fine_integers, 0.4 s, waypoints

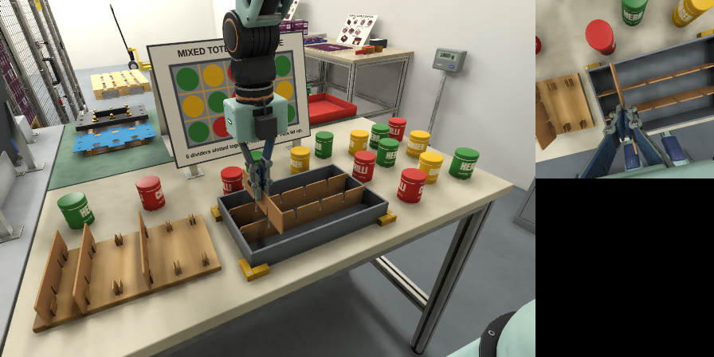R 495 80 106, -1 0 -100, 6 -100 0, 2. Base. Camera 36 242 436, 79 -31 -53, -38 -92 -4
49456,7971,10630,31402,872,-82,174,0,0,0

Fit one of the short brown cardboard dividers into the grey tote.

49404,7968,8018,31403,1009,-35,1,-4,0,0
